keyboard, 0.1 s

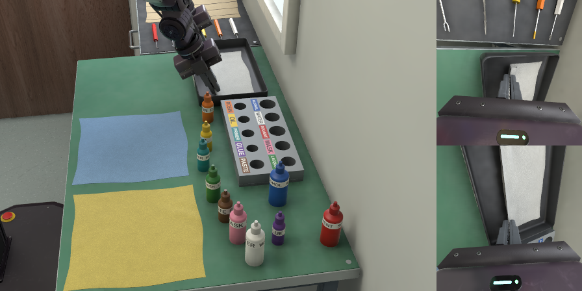R -14 778 1232, 43 90 6, 90 -43 12, 2. L -40 779 1432, 42 90 5, 90 -43 12, 2. Base. Camera 1610, 0 62 79, 100 1 0

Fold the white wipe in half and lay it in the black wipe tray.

R> a1 f1 L> a1 f1 z2
